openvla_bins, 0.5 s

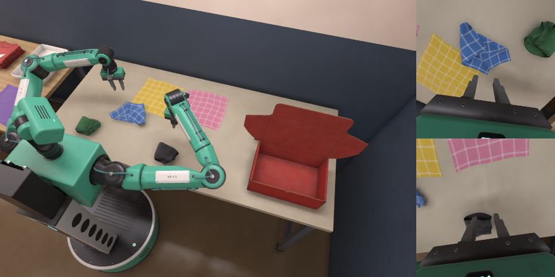R -147 -59 1282, -2 54 84, 96 25 -14, 38. L -487 -277 1398, 3 58 81, -100 5 1, 36. Base. Camera 2019, 1 -54 -84

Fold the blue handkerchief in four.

128 128 128 128 128 128 87 87 70 158 136 156 185 83 128 128 128
